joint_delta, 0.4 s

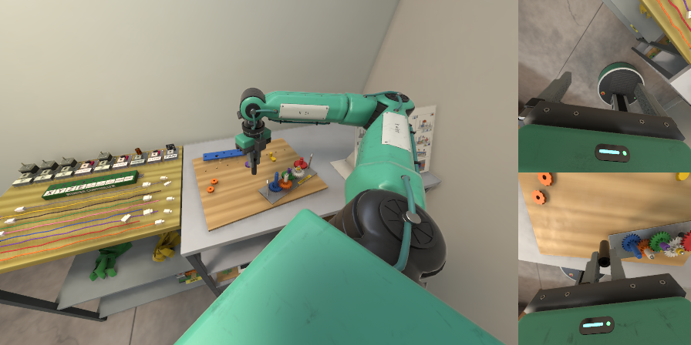R joints 100 77 -94 123 -85 93 53, 453 -384 172, 0 0 -100, -12 -99 0, 17. L joints 110 57 -95 109 104 -98 52, 534 299 267, 0 0 -100, 0 -100 0, 110. Torso joints 632. Base. Head -46 44. Camera 112 -59 576, 50 -51 -70, -72 -70 0

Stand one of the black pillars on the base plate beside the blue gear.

R504583522578513529497483 L499499500498499500499500 B500500500
